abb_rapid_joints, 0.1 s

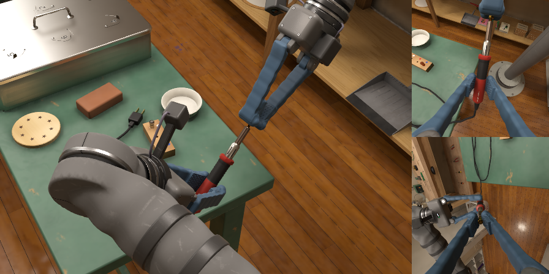R joints 104 27 -100 106 97 -45 -51, 553 97 1087, 32 65 -69, -39 -58 -72, 6. L joints 73 34 -60 59 -111 126 47, 592 184 1002, -31 -64 -71, -90 44 0, 19. Camera 451 641 1627, 21 -65 -73, -94 -34 4
T_ROB_R: MoveAbsJ [104.5,26.9,-100.4,106.2,97.1,-45.0,-51.0], vmax, fine, tool0;
T_ROB_R: g_MoveTo 6.5;
T_ROB_L: MoveAbsJ [72.7,34.3,-60.1,59.4,-111.3,126.2,47.1], vmax, fine, tool0;
T_ROB_L: g_MoveTo 19.1;

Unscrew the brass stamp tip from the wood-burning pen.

T_ROB_R: MoveAbsJ [103.2,27.1,-98.8,106.2,97.3,-46.6,-86.9], vmax, fine, tool0;
T_ROB_R: g_MoveTo 0.0;
T_ROB_L: MoveAbsJ [72.7,34.3,-60.1,59.2,-111.3,126.2,47.3], vmax, fine, tool0;
T_ROB_L: g_MoveTo 0.4;
